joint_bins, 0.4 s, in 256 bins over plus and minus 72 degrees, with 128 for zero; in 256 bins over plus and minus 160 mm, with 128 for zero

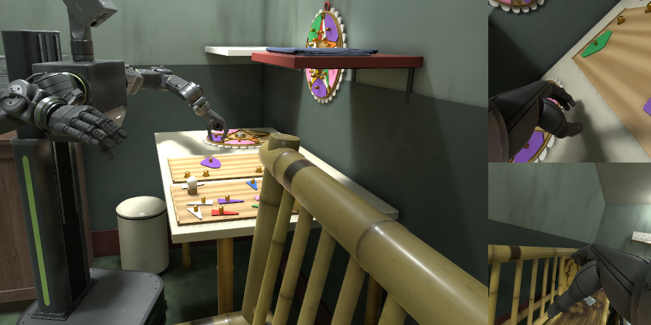R joints 113 125 -96 122 52 -37 61, 390 -576 258, 72 1 -69, 53 -65 54, 81, tips 13 -10 103, 18 89 104, 3 90 105, -11 90 102, -24 88 86. L joints 57 85 -69 140 42 -80 85, 405 323 64, 0 1 -100, -91 -42 0, 30, tips 13 -18 105, 20 -60 106, 6 -61 106, -9 -34 55, -18 -33 50. Torso joints 575. Base. Camera 694 -1237 437, -11 95 -29, 99 12 1

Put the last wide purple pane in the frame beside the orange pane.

128 128 128 128 128 128 128 255 128 128 128 128 128 128 128 128 128 128 128 128 128 128 128 181 106 72 131 128 126 141 96 128 128 128 128 128 128 128 128 128 128 128 128 128 128 128 128 128 128 128
